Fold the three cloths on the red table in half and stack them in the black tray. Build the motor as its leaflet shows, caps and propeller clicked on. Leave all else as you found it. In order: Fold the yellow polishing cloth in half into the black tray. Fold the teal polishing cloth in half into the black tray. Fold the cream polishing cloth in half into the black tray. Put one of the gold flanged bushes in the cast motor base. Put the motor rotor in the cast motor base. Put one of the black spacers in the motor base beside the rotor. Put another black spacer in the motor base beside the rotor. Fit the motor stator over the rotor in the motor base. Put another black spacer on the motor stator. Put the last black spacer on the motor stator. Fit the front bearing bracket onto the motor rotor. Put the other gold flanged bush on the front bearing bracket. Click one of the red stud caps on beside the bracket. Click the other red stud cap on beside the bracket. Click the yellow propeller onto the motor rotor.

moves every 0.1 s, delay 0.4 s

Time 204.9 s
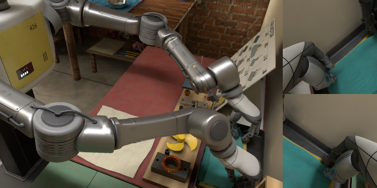C539 R565662349502600505594500465007t517540634i525563635m506563635r489563631e450605343 L579662391497600495415500552008t517461634i525437635m506436635r489436631e506606480

R502492498t499495500i500505500m500505500r500505500 L503492499t499506500i500494500m500494500r500494500
R501489499 L502489499
R500486500 L501487500
R499484501 L500484500t500501500
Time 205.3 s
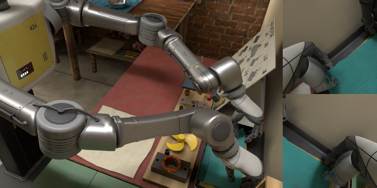C539 R566661349502600505594500465017t516534634i525567635m506567635r489568631e452605345 L581661390497600495415500552018t516467634i525433635m506432635r489432631e506606477

R498481501t500499500i500501500m500501500r500501500 L498481501t500501500i500499500m500499500r500499500
R495477502e502487500 L496477502
R492475502t500498500i500503500m500502500r500502500e500485496 L493475502t500501500i500498500m500498500r500498500
R491475502i500502500 L492475503m500499500r500499500
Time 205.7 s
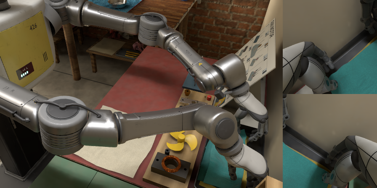C539 R568658348502600505594500465026t515530634i525571635m506572635r489572631e453603347 L583658390497600495415500552029t515472634i525427635m506427635r489426631e505604475

R489477503t500498500i500502500m500502500r500502500 L490477502t500502500i500498500m500498500r500498500
R488477503500500499500t500497500i500502500m500502500r500502500 L490478503500500499500
R486478504i500502500m500502500r500502500 L487478502t500503500i500498500m500497500r500497500
R484478504499500499500t499497500i500503500m500503500r500503500 L486478503499499499500i500498500
